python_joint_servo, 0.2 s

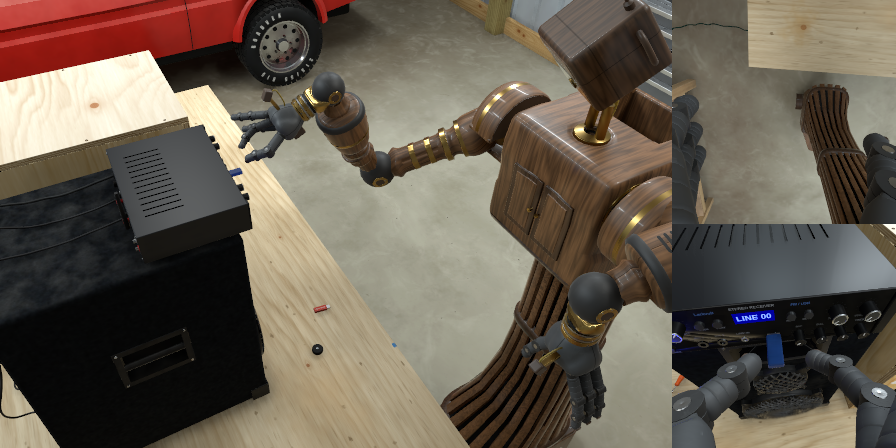R joints 54 25 104 20 -98 96, 710 -390 1467, 86 -10 -50, -10 -99 3, 35, tips 0 -28 145, 23 103 129, 0 25 147, -23 103 129. L joints -6 144 118 -42 62 -72, 435 370 1354, 0 0 -100, 0 -100 0, 126, tips 0 76 145, 23 -74 147, 0 -74 147, -23 -74 147. Torso joints 930. Camera 1037 694 2270, -33 -65 -68, -89 46 -1
right.servo_j([0.949, 0.440, 1.819, 0.342, -1.710, 1.684])
right.gripper.move(0.035)
right.move_thumb(0.000, -0.028, 0.145)
right.move_index(0.023, 0.103, 0.129)
right.move_middle(0.000, 0.025, 0.147)
right.move_ring(-0.023, 0.103, 0.129)
left.servo_j([-0.106, 2.511, 2.058, -0.727, 1.082, -1.252])
left.gripper.move(0.126)
left.move_thumb(0.000, 0.076, 0.145)
left.move_index(0.023, -0.074, 0.147)
left.move_middle(0.000, -0.074, 0.147)
left.move_ring(-0.023, -0.074, 0.147)
torso.move(0.930)

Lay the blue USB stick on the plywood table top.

right.servo_j([0.907, 0.418, 1.800, 0.322, -1.651, 1.672])
right.gripper.move(0.036)
right.move_middle(0.000, 0.026, 0.147)
left.servo_j([-0.105, 2.509, 2.059, -0.729, 1.082, -1.251])
